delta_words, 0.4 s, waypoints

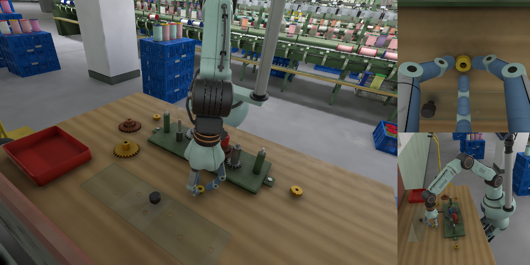R 38 420 382, 0 100 0, 46 1 -89, 27, tips 0 -23 146, 18 11 146, -19 11 147. Base. Camera 446, 4 55 83, 100 -8 0

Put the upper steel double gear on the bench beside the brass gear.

R left 7 up 108 away 116 open 18t500491500i508504501m492505499 B500500500
